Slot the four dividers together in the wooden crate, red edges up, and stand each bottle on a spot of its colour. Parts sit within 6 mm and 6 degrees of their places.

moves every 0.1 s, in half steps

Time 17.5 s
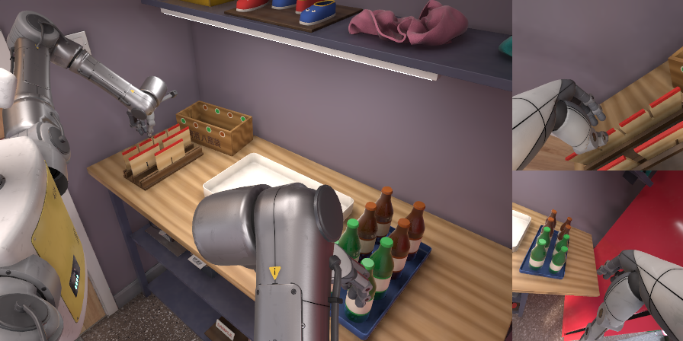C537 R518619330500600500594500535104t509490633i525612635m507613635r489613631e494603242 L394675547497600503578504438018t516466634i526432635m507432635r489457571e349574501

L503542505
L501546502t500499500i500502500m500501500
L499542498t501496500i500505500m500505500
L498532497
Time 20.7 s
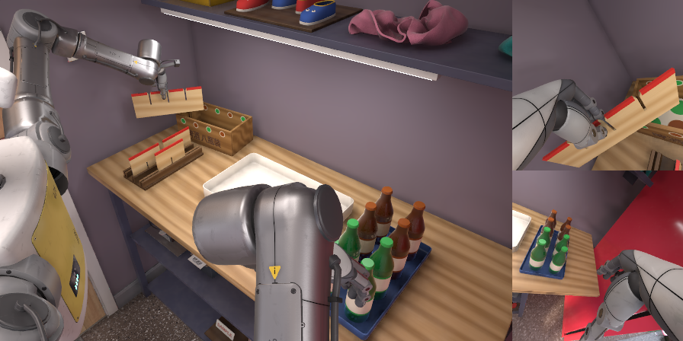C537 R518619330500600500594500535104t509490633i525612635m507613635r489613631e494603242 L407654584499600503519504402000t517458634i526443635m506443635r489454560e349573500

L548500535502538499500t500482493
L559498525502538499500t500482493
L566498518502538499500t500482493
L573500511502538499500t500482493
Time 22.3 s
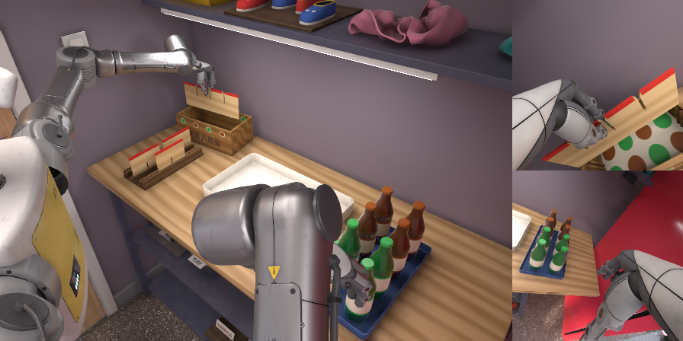C537 R518619330500600500594500535104t509490633i525612635m507613635r489613631e494603242 L448656594502600504446504416000t517458634i526443635m506443635r489454560e366599511

Lt499482493
L498496497t499482493
Lt499482493
Lt498482493
Lt498482493
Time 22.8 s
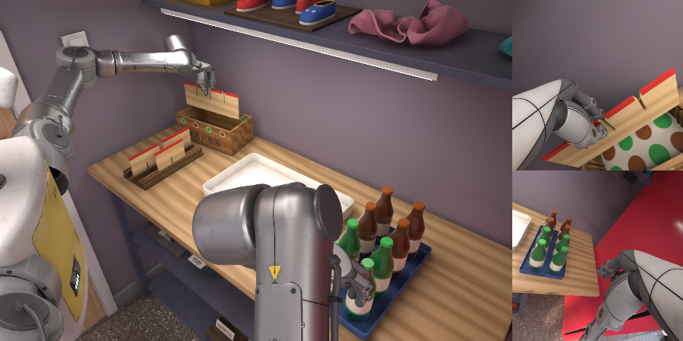C537 R518619330500600500594500535104t509490633i525612635m507613635r489613631e494603242 L448656594502600504446504416000t517458634i526443635m507443635r489454560e366598511

L499498498499502498500t498482493
L500500500498502494500t498482493
L498502501498502489500t498482493
L497502502498502489500t498482493
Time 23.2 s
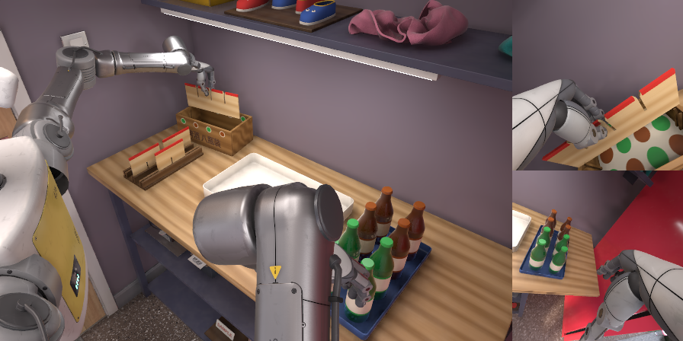C537 R518619330500600500594500535104t509490633i525612635m507613635r489613631e494603242 L448657594506600502445505417000t517458634i526443635m507443635r489454560e366599511

L496506501497502492500t498482493
L499514498499502496500t498482493
L498518497t498482493
L493518500499500498500t498482493
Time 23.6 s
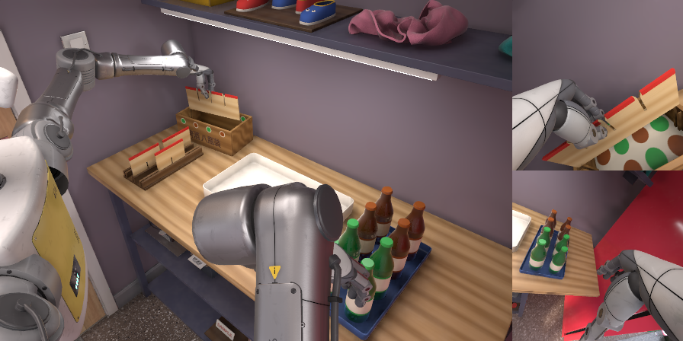C537 R518619330500600500594500535104t509490633i525612635m507613635r489613631e494603242 L448661595509600501444506417000t517458634i526443635m507443635r489454560e365600511

L489514502t498482493
L491510501t498482493
L496508498501500502500t498482493e508502502
L503510493505500507500t498482493
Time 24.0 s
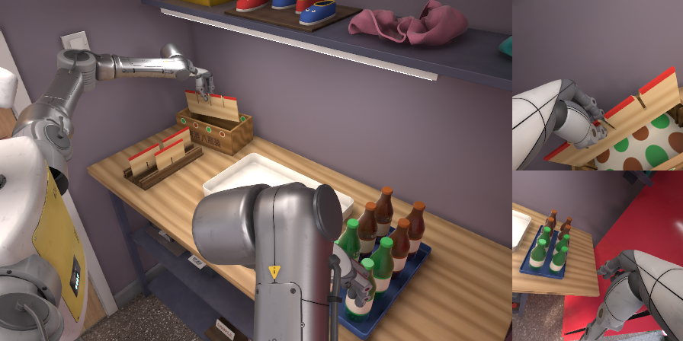C537 R518619330500600500594500535104t509490633i525612635m507613635r489613631e494603242 L447663595510600501444506417000t517458634i526443635m507443635r489454560e366601511

L507512493507500510500t498482493
L509516492508500509500t498482493
L507512493506500505500t497482493
L503504493t497482493
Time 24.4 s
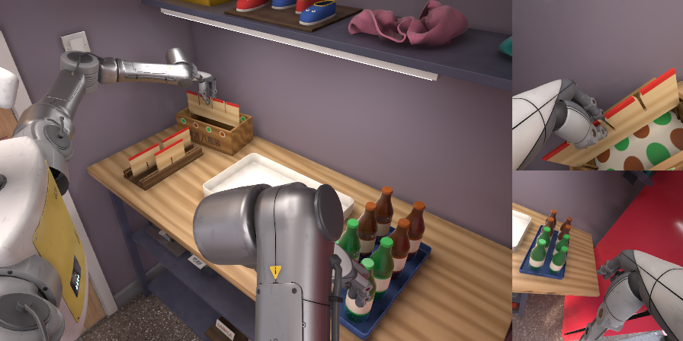C537 R518619330500600500594500535104t509490633i525612635m507613635r489613631e494603242 L448667594504600505444507418000t517458634i526443635m507443635r489454560e367602511

L499496496501500502500t497482493
Lt497482493
Lt497482493
L498506497t497482493
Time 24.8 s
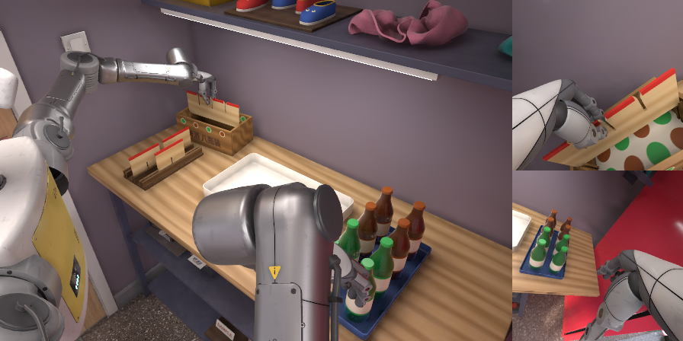C537 R518619330500600500594500535104t509490633i525612635m507613635r489613631e494603242 L448667594503600506444506417000t517458634i526443635m507443635r489454560e367602511

L498524497t497482493
L498542497t497482493
L498552497t497482493
L499556496t497482493
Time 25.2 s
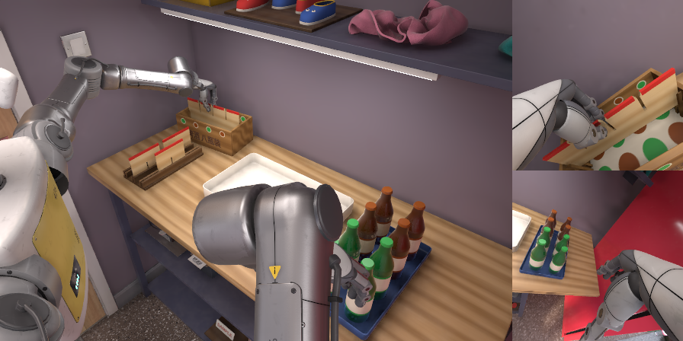C537 R518619330500600500594500535104t509490633i525612635m507613635r489613631e494603242 L448675594503600505444506417000t517458634i526443635m507443635r489454560e368606512

L499556496t497482493
L499546496t497482493
L498532497t497482493
L499520496t497482493
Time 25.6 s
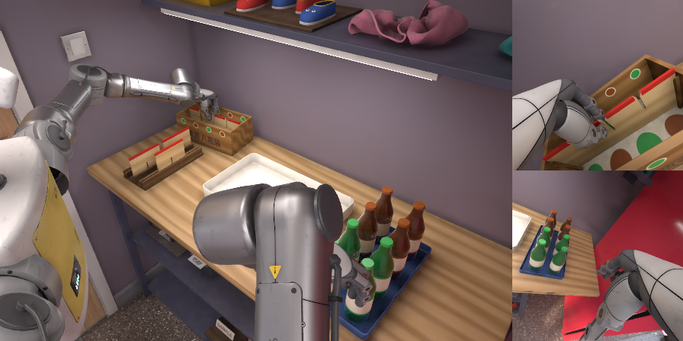C537 R518619330500600500594500535104t509490633i525612635m507613635r489613631e494603242 L448685594503600505444506418000t517458634i526443635m507443635r489454560e369612512

L498516497t497482493
L498512497t497482493
Lt496482493
Lt496482493i497509496
Lt496482493
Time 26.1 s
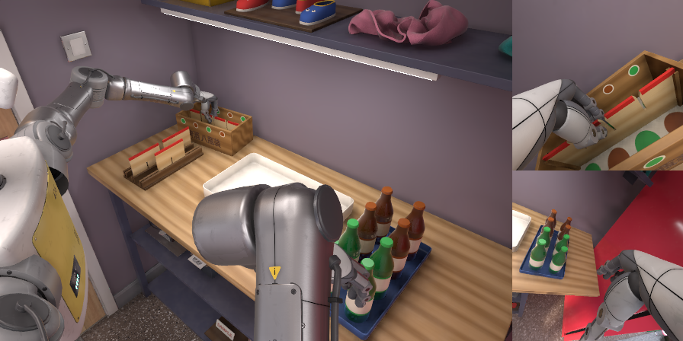C537 R518619330500600500594500535104t509490633i525612635m507613635r489613631e494603242 L448688594503600506444507418000t517458634i525443635m507443635r489454560e370614512

Lt496483493
L499500498t498491497i499505498m500504498
L499502498t500500501i501500500m500501500
Lt500501500m500499500
L498504497i500499500
Lt500500499i500499500m500499500
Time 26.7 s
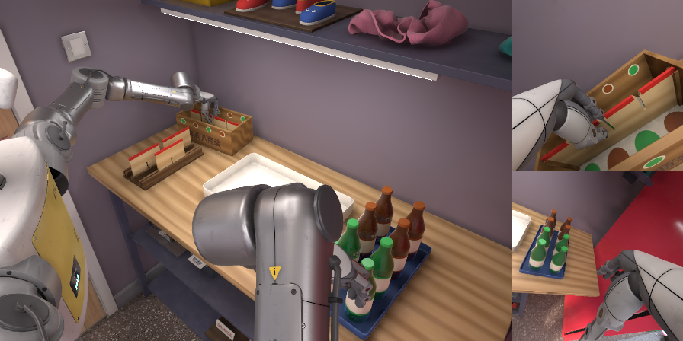C537 R518619330500600500594500535104t509490633i525612635m507613635r489613631e494603242 L448688594503600506444506418002t517460634i526442635m507442635r489454560e370615512

Lt500501500i500498500m500499500
Lt499505500i500494500m500494500r500500501
L499496496t499508500i500491500m500491500r500502505
Lt499506500r500501506
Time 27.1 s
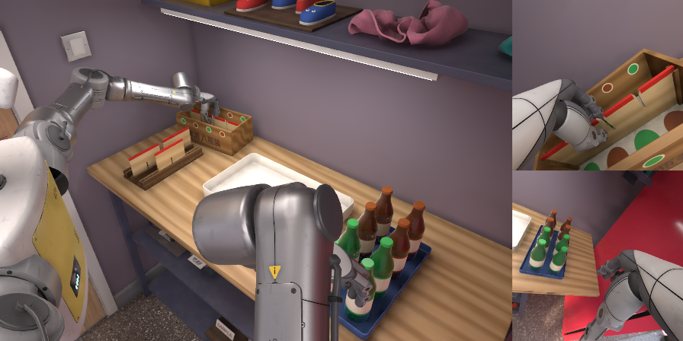C537 R518619330500600500594500535104t509490633i525612635m507613635r489613631e494603242 L448689594503600506444506417012t516465634i526437635m507437635r489454562e370615512

Lt500502500r500501506
Lr500501506
L499492498
L499472498r500501503
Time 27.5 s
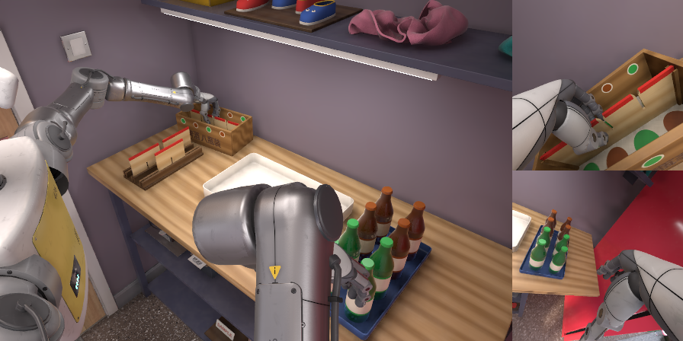C537 R518619330500600500594500535104t509490633i525612635m507613635r489613631e494603242 L448689594503600506444506418018t516467634i526432635m507433635r489456570e370615512

L493448497500498500500
L469436494500488500500r500500501
L442440489499476498500
L419456488499466498500
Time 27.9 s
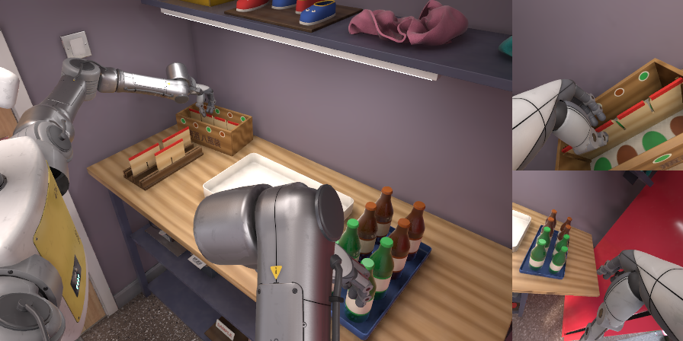C537 R518619330500600500594500535104t509490633i525612635m507613635r489613631e494603242 L443678593503600506451506413018t516467634i526432635m507433635r489456571e364606511

L411472486498462501500
L412484481498460501500
L416488473498460501500
L422490461498460501500
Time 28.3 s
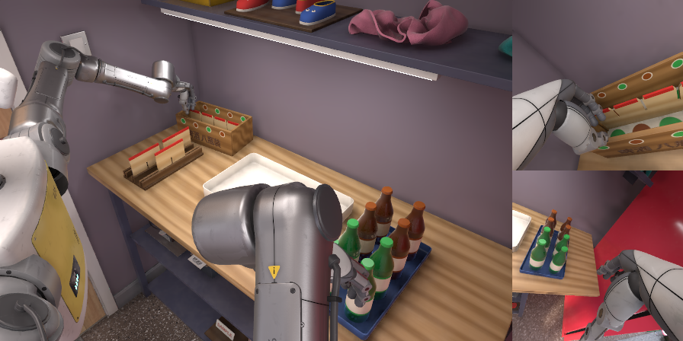C537 R518619330500600500594500535104t509490633i525612635m507613635r489613631e494603242 L427674591502600506473506404018t516467634i526432635m507433635r489456571e354593508

L427490453498458501500
L433492442498458501500
L439494433498460501500
L448498424498460501500
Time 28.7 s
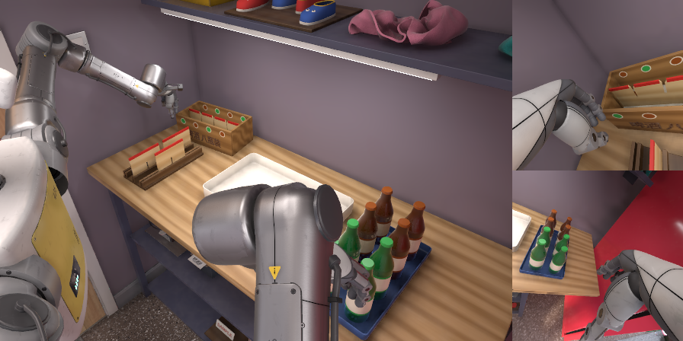C537 R518619330500600500594500535104t509490633i525612635m507613635r489613631e494603242 L412673579500600506506506400018t516467634i526432635m507433635r489456571e351579503

L456498418497460499500
L468500415497460499500
L479502413498460501500
L491504412497458502500
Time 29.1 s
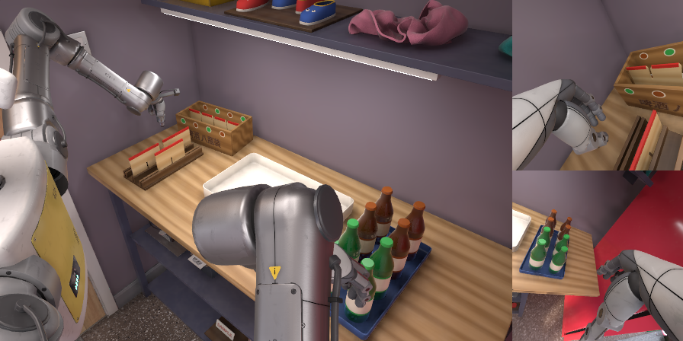C537 R518619330500600500594500535104t509490633i525612635m507613635r489613631e494603242 L405673562500600506534505406018t516467634i526432635m507433635r489456571e350571500

L500504412497458502500
L510506413497460502500
L516506414497460502500
L523506414497460499500
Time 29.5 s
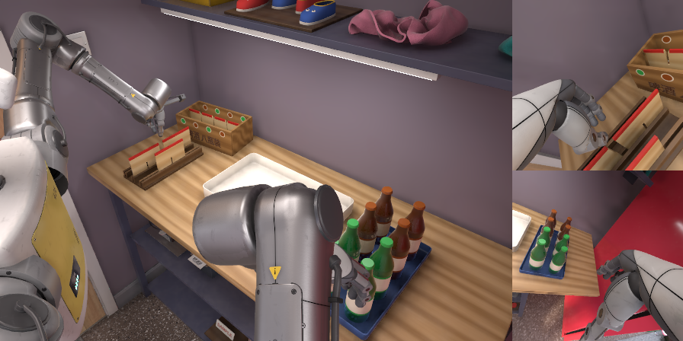C537 R518619330500600500594500535104t509490633i525612635m507613635r489613631e494603242 L406674547498600505556505418018t516467634i526432635m507433635r489456571e351575502

L528506418497462499500
L526506431496470501500
L521506449497478502500
L512504472
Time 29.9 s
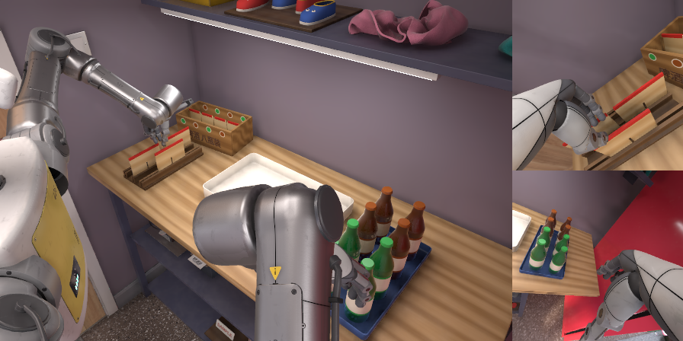C537 R518619330500600500594500535104t509490633i525612635m507613635r489613631e494603242 L411675531497600503576504435018t516467634i526432635m507433635r489456571e353586506

hold
hold
L498498497
L499500496
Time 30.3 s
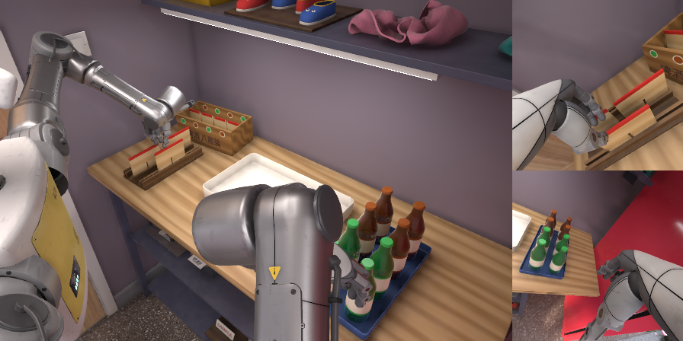C537 R518619330500600500594500535104t509490633i525612635m507613635r489613631e494603242 L411676530497600503576504436018t516467634i526432635m507433635r489456571e354587506

L501512497499498498500
L499526498e505520507
L499538498e508528509
L498540497t500499500i500502500m500502500
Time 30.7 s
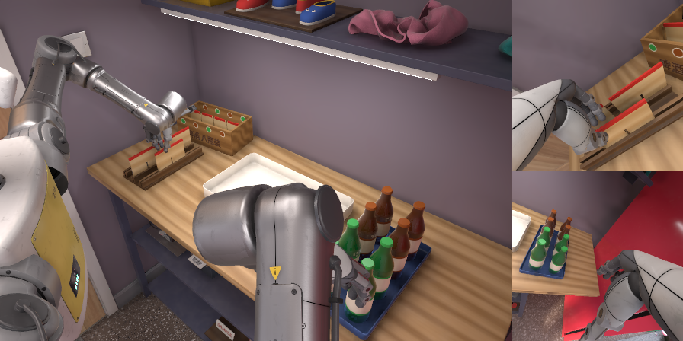C537 R518619330500600500594500535104t509490633i525612635m507613635r489613631e494603242 L412680530497600502577503436018t516467634i526432635m507433635r489456571e355591507

L499538496500498500500t501496501i500505500m500505500
L498530497i500505500m500505500
L499516498t501496500i500506500m500506500
Lt501494500i500506500m500506500
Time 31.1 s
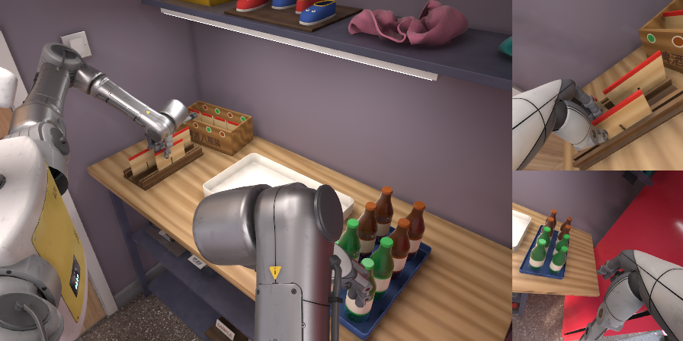C537 R518619330500600500594500535104t509490633i525612635m507613635r489613631e494603242 L412687530497600502578503437007t516462635i526439636m507439636r489456571e355596508

Lt501494500i500506500m500506500
Li500506500m500505500
Lt500496499i499502499m500502499
Lt501488495i498505497m499506496r500500498
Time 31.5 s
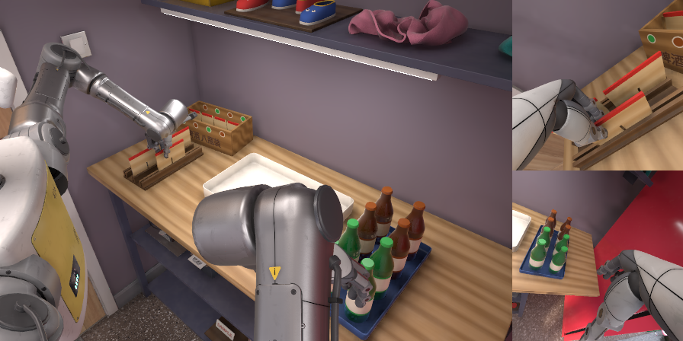C537 R518619330500600500594500535104t509490633i525612635m507613635r489613631e494603242 L412687530497600502578504437001t517460635i526443636m507442636r489456571e355596508

Lt502480492i497508496m499509495r500500497
Lt502478491i498510496m499510494r500500497
Lt502479492m499510495r500500497
Lt502480492i498510496r500500497
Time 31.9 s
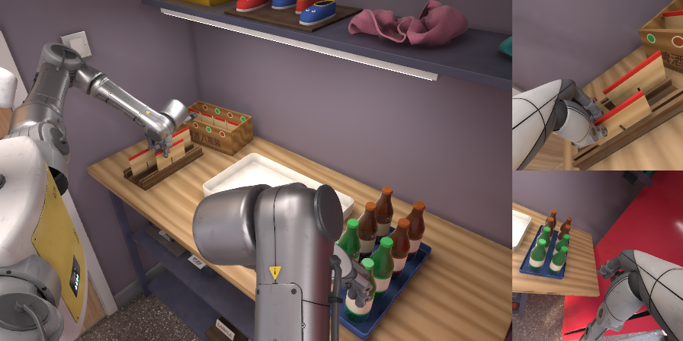C537 R518619330500600500594500535104t509490633i525612635m507613635r489613631e494603242 L412687530497600502578503437000t517458634i526443635m507443635r489456568e355596508

L499494498t502480492m499510495r500500497
L499472498t502480492r500499497
L499446498t502480492r500499497
L498416497t502480492r500499497
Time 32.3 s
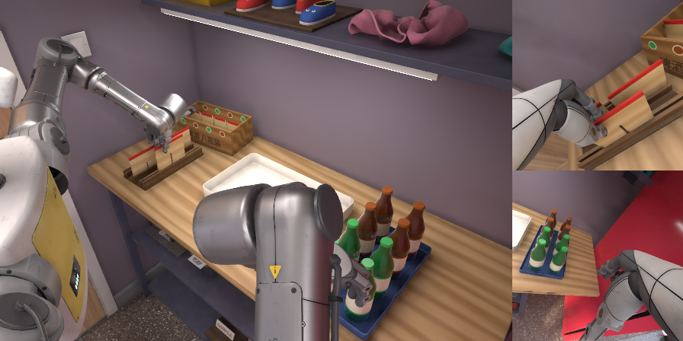C537 R518619330500600500594500535104t509490633i525612635m507613635r489613631e494603242 L412680530497600502578503437000t517458634i526443635m507443635r489455563e355592508

L501396497t501480492r500499497
L514388500t501480492
L534394503500498500500t501480492r500499498
L565422506t501480492r500499499
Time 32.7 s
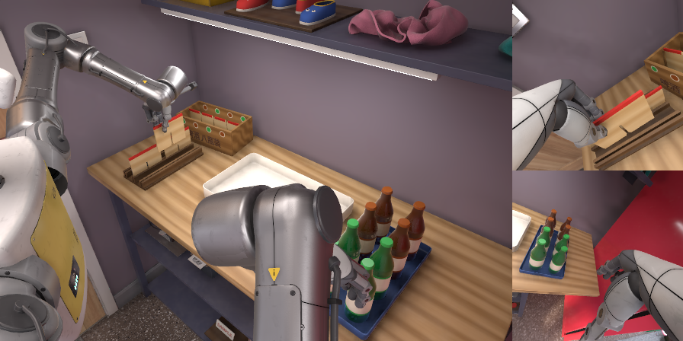C537 R518619330500600500594500535104t509490633i525612635m507613635r489613631e494603242 L417658530497600503578504438000t517458634i526443635m507443635r489454560e354581505

L590454511500496500500t501480492e564586536
L596482512t501480492e584578534
L591494513500498500500t501480492e591536523
L587498513500498500500t501480492e592514514
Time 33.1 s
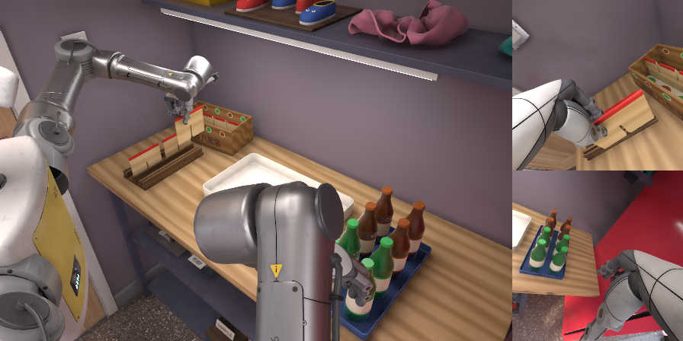C537 R519619331500600500594500535104t509490633i525612635m507613635r489613631e494603242 L436655533497600501579503439000t517458634i526443635m507443635r489454560e368593511

L592496524502496499500t501480492e601506509
L594498542502496499500t501480492e607508504
L584498566502496499500t501480492e601502499
L564500587502496499500t501480492e586500494
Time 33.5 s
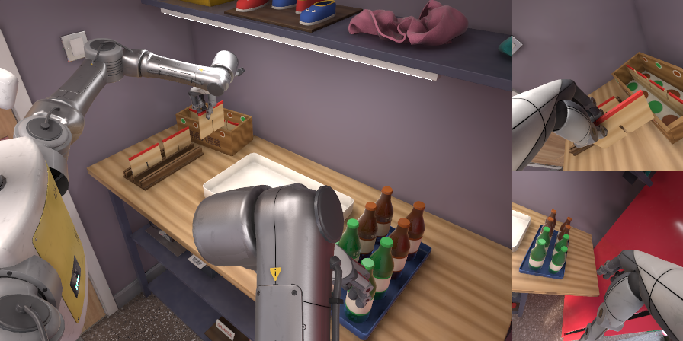C537 R518619330500600500594500535104t509490633i525612635m507613635r489613631e494603242 L454655544496600501581503442000t517458634i526443635m507443635r489454560e388594512

L541498603t501480492e570504493
L524500610503498498500t501480492
L518506611503496498500t501480492
L517508602t501480492
